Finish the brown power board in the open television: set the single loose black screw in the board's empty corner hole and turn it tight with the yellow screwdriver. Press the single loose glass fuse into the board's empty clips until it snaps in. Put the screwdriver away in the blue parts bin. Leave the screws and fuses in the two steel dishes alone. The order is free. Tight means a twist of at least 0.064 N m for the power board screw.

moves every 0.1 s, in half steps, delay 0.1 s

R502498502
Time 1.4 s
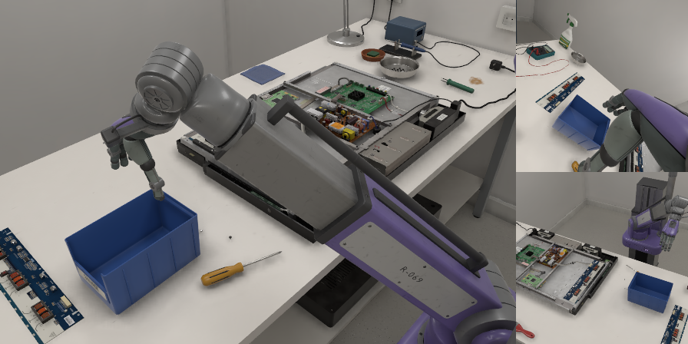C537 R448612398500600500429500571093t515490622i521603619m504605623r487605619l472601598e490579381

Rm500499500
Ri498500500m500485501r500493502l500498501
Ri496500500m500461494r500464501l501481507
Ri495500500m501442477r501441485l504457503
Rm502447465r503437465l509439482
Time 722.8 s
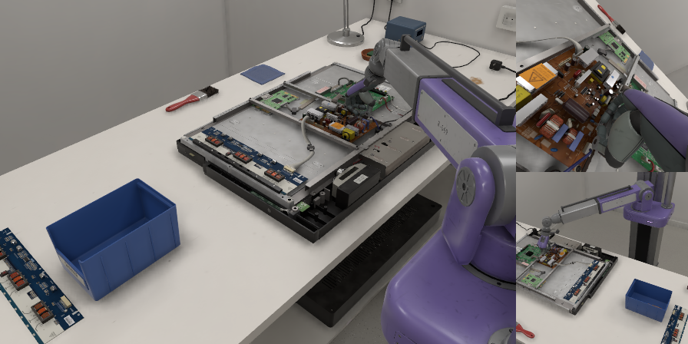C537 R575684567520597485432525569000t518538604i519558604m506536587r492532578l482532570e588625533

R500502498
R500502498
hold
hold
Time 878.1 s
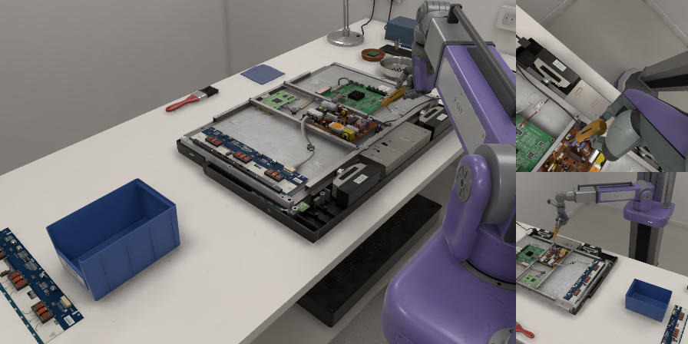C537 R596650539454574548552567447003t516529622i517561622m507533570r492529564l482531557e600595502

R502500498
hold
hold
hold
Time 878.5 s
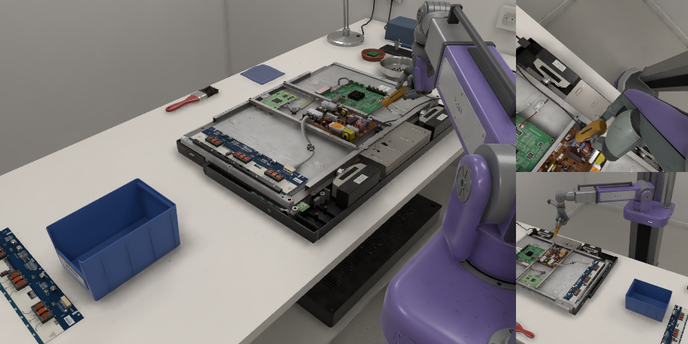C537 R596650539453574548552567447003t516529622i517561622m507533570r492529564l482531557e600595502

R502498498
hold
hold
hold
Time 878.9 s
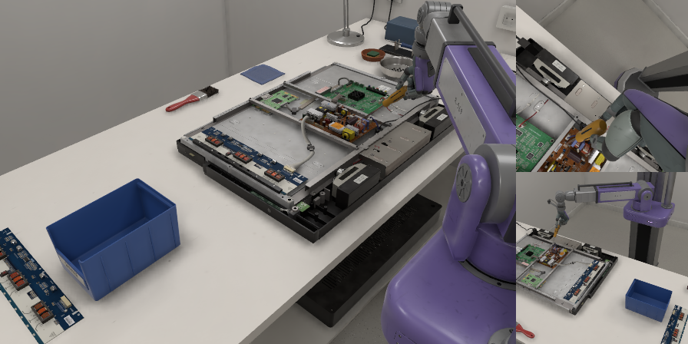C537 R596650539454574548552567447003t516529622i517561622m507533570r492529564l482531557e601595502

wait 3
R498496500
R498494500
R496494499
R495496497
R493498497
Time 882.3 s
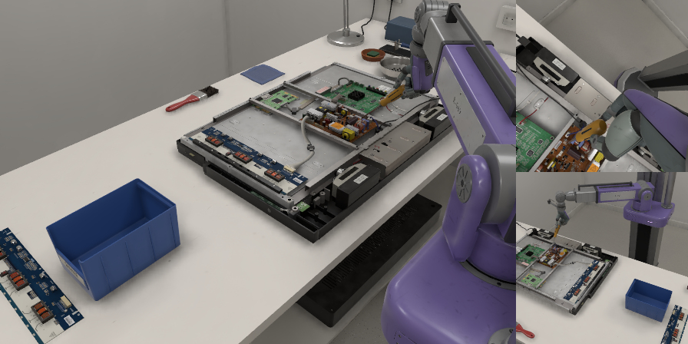C537 R595649539454574548552567447003t516529622i517561622m507533570r492529564l482531557e599594502

R509496504
R511498506
R511498506
R507502503
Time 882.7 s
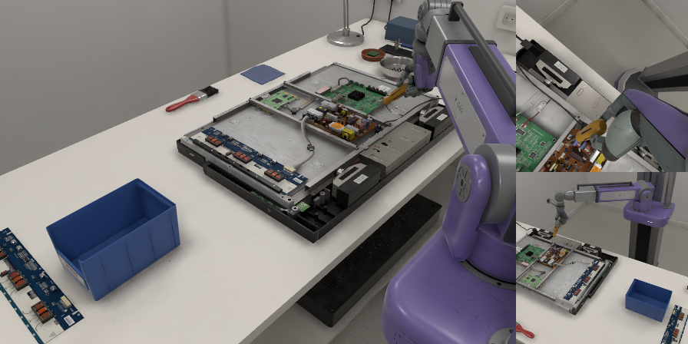C537 R597648540453574548552567447003t516529622i517561622m507533570r492529564l482531557e601594503

R502504500
R502504498
R502504498
R500502500
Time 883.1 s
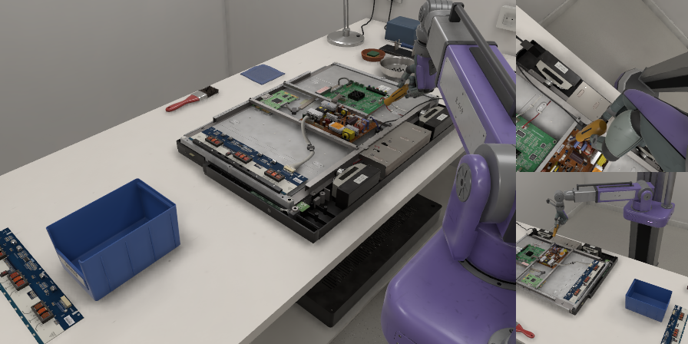C537 R598650540454574548552567447003t516529622i517561622m507533570r492529564l482531557e602595503

hold
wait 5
R500498498
R499498496
hold
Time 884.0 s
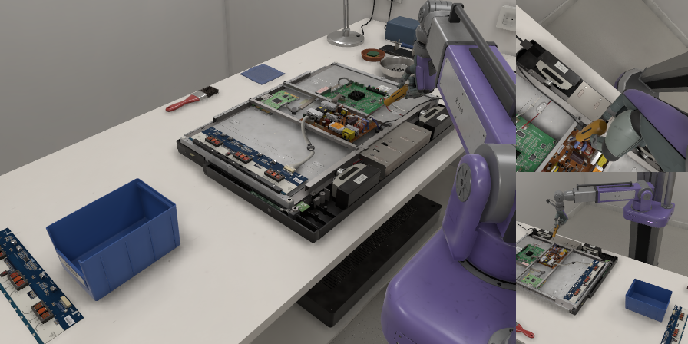C537 R598650540454574548552567447003t516529622i517561622m507533570r492529564l482531557e602595503

R498498498
R498498498
hold
R499498496t506532485
hold
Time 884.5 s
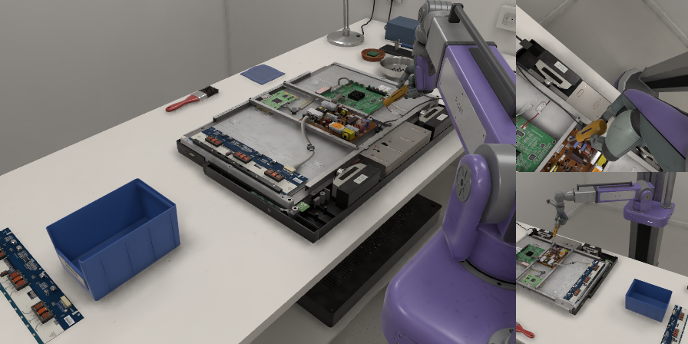C537 R597650540454574548552567447003t516529622i517561622m507533570r492529564l482531557e601595503

hold
R498498498
hold
hold
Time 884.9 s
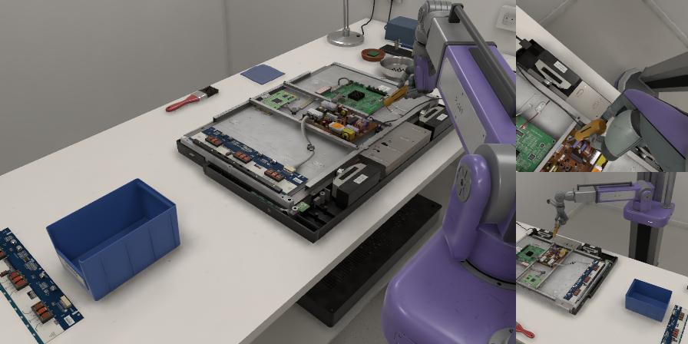C537 R597650540454574548552567447003t518529622i516561622m507533570r492529564l482531557e601595503

hold
Rt502532485
hold
hold
hold
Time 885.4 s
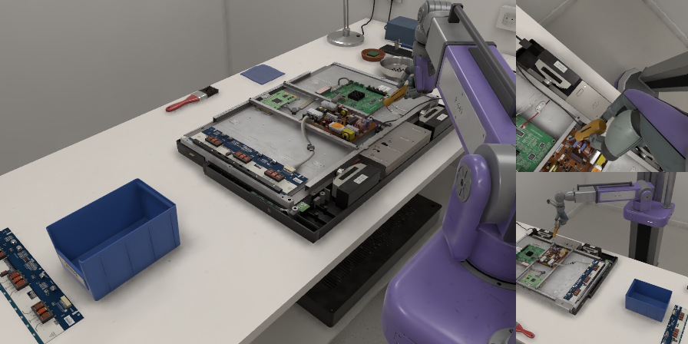C537 R597650540454574548552567447003t518529622i516561622m507533570r492529564l482531557e601595503

R500498498
R499498496
hold
R498498498
Rt501532485
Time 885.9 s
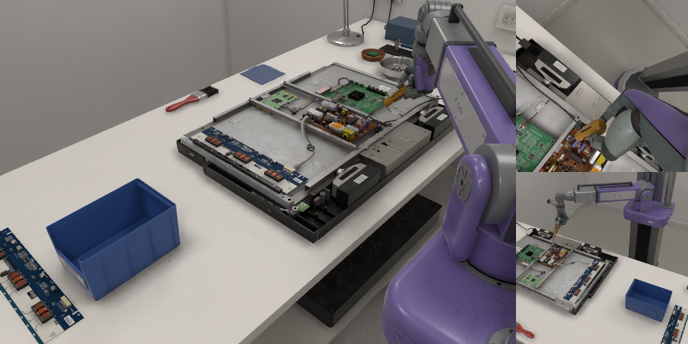C537 R597650540454574548552567447003t518529622i516561622m507533570r492529564l482531557e601595503

hold
R500498498
R499498496
hold
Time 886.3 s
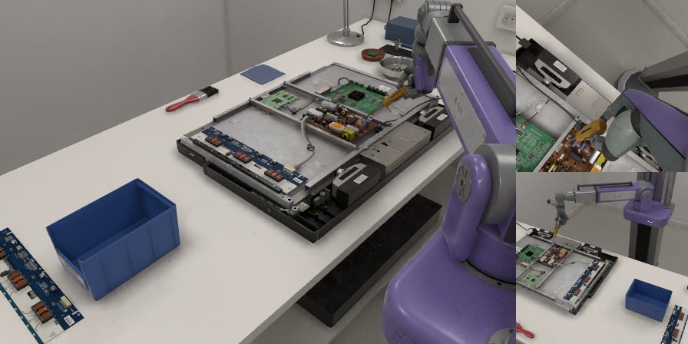C537 R596650539454574548552567447003t516529622i516561622m507533570r492529564l482531557e601595502

R498500498
R498500498
hold
hold
R498498498
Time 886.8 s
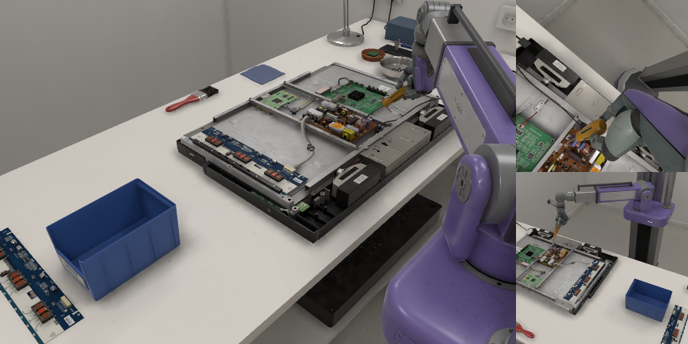C537 R596650539454574548552567447003t516529622i516561622m507533570r492529564l482531557e600595502

hold
R500498498
hold
hold
R500498498
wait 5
R500496500
R500494500
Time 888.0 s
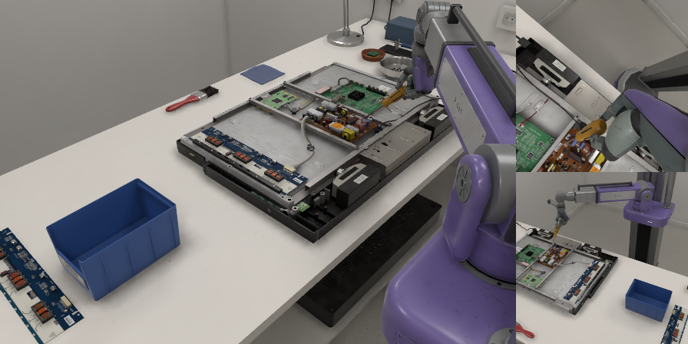C537 R596650539454574548552567447003t516529622i516561622m507533570r492529564l482531557e600595502

R500492498
R499492494
R496494493
R494496493
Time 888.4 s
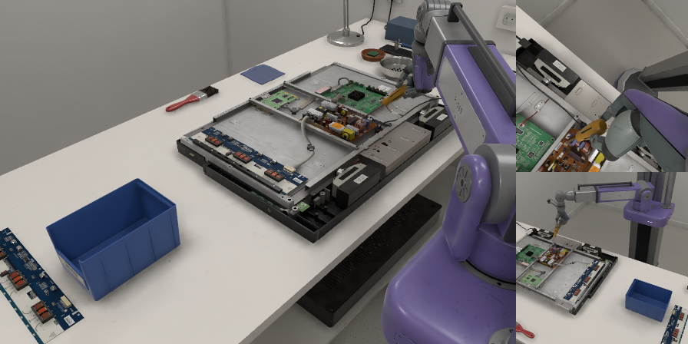C537 R596649539454574548552567447003t516529622i516561622m507533570r492529564l482531557e600594501

R494496493
R494498493
R494500493
R497502495
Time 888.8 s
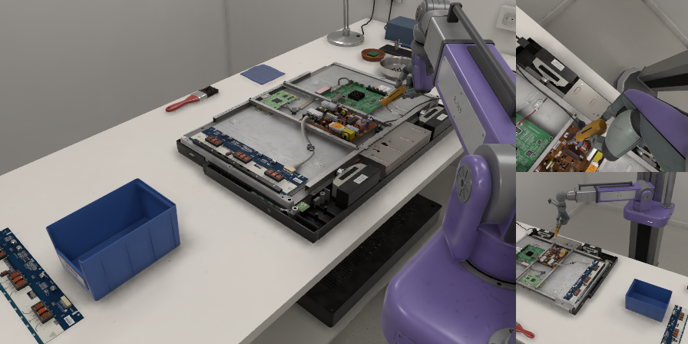C537 R595648537454574548552567447003t516529622i516561622m507533570r492529564l482531557e599594500

hold
R500500500
R500500500
Rt502532485i506467485
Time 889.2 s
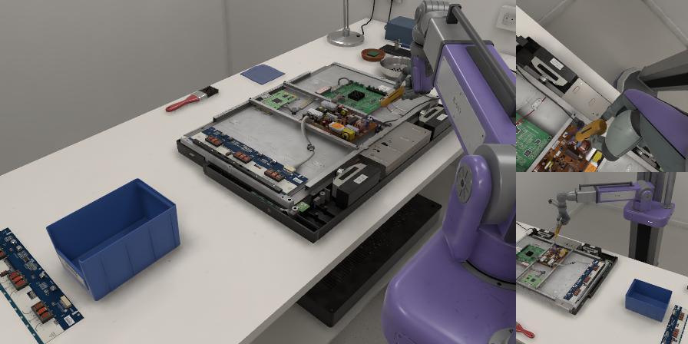C537 R594649537454574548552567447003t516529622i516561622m507533570r492529564l482531557e599595500

hold
hold
Rt502532485i506468486
hold
hold
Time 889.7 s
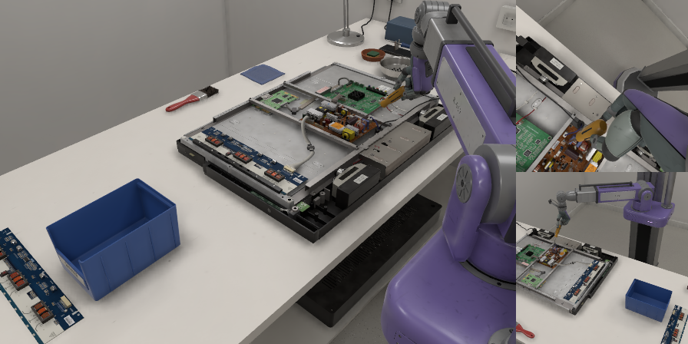C537 R594649537454574548552567447003t515529622i516561622m507533570r492529564l482531557e599595500

hold
R500500498
hold
R500500498
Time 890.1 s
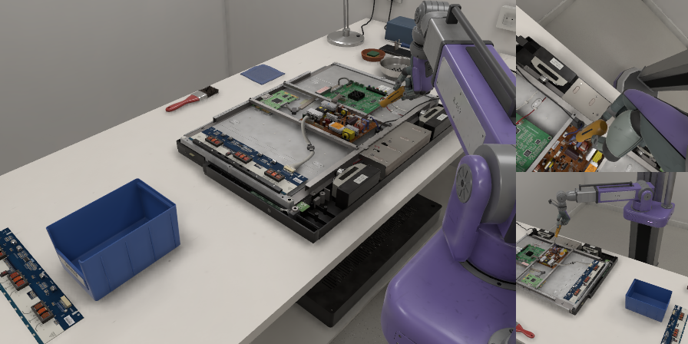C537 R594649537454574548552567447003t513529621i516561622m507533570r492529564l482531557e599595500

hold
R502500500
hold
Rt506532485
hold
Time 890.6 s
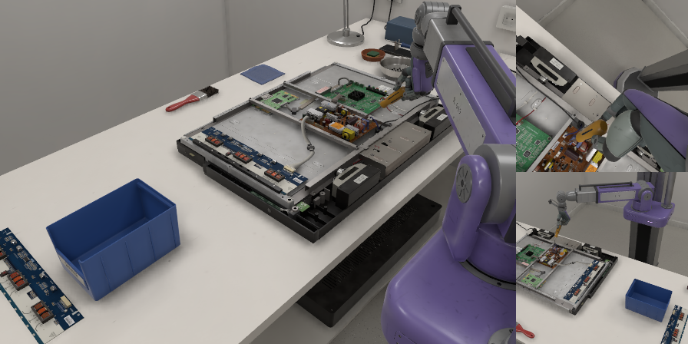C537 R594649537454574548552567447003t513529621i516561622m507533570r492529564l482531557e599595500

hold
hold
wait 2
R502498500
hold
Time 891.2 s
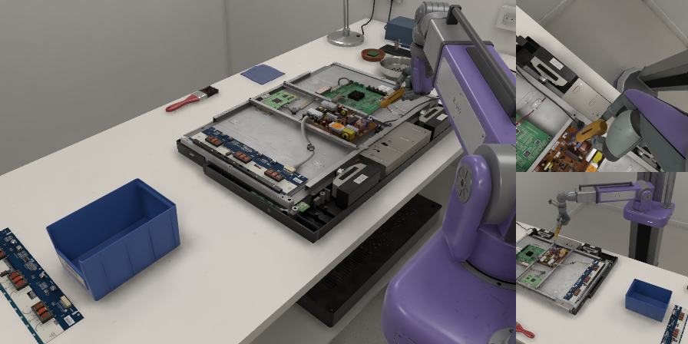C537 R594649537454574548552567447003t514529621i516561622m507533570r492529564l482531557e599595500

R502498502
hold
hold
hold
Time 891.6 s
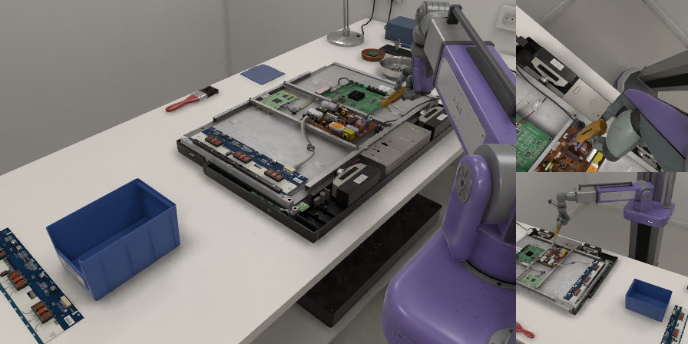C537 R595649538454574548552567447003t514529621i516561622m507533570r492529564l482531557e599595501

R502500500
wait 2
R500498500
hold
Rt507532485
hold
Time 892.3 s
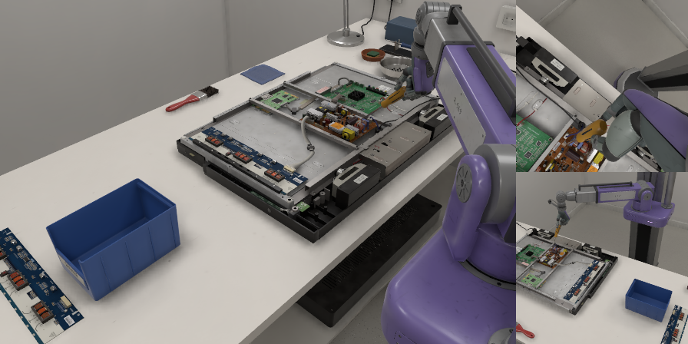C537 R595650538454574548552567447003t515529622i516561622m507533570r492529564l482531557e600595501

hold
hold
hold
hold
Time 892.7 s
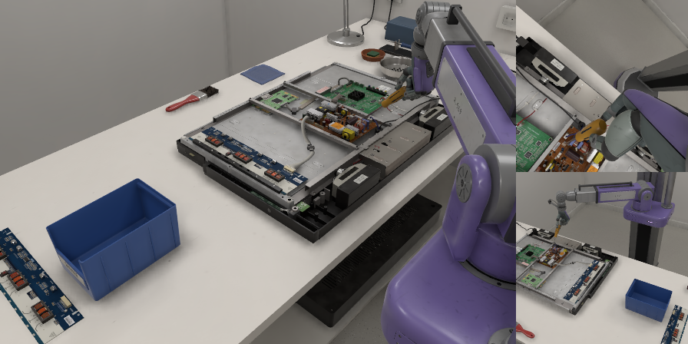C537 R595650538454574548552567447003t517529622i516561622m507533570r492529564l482531557e600595501

hold
Rt502532485
hold
hold
hold
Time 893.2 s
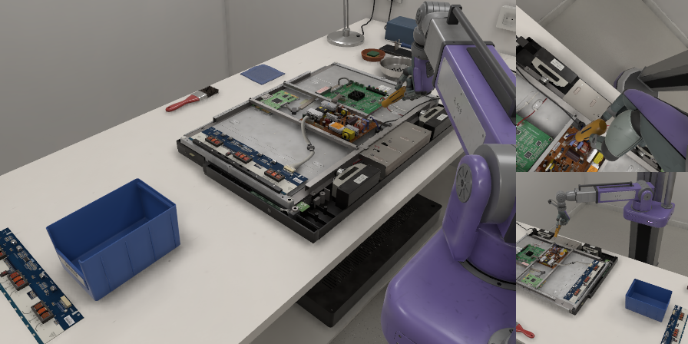C537 R595650538454574548552567447003t516529622i516561622m507533570r492529564l482531557e600595501

R500498498
hold
R498498498
hold
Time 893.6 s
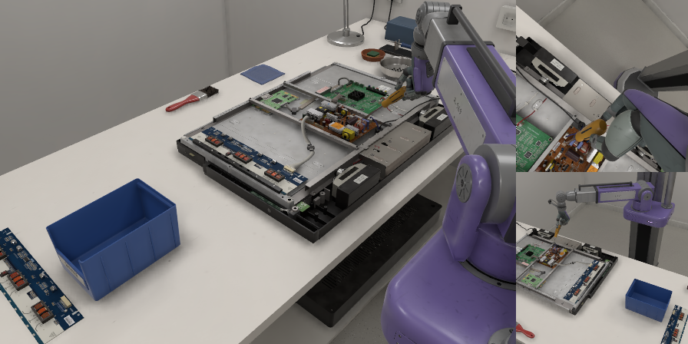C537 R595650538454574548552567447003t516529622i516561622m507533570r492529564l482531557e599595501

R500498498
hold
hold
R500498498
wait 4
R500496498
hold
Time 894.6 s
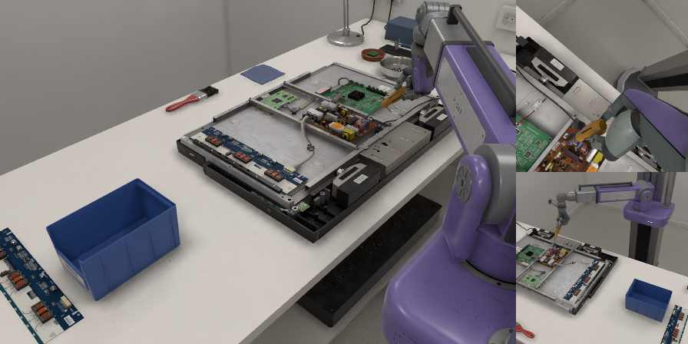C537 R595649537454574548552567447003t516529622i516561622m507533570r492529564l482531557e599595500

R500496500
hold
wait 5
R502496498
R501494496t502532485
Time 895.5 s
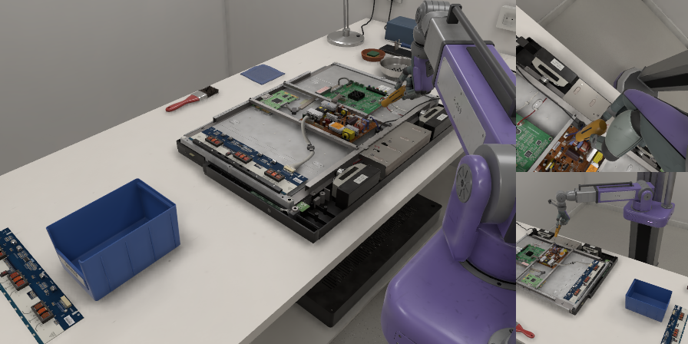C537 R595649537454574548552567447003t516529622i516561622m507533570r492529564l482531557e599595501

R503498495502500502500
R505502493505500503500
R507506492505500505500
R509506492503500505500
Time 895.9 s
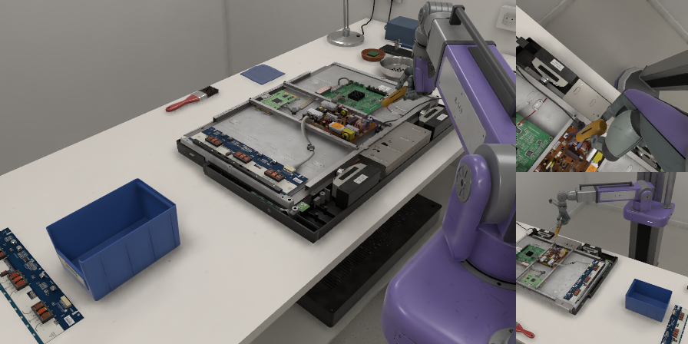C537 R596649537452572550551569449003t515529622i516561622m507533570r492529564l482531557e601595498

R509506492505500505500
R507508492505500505500
R507508492505500505500
R507506492505500505500
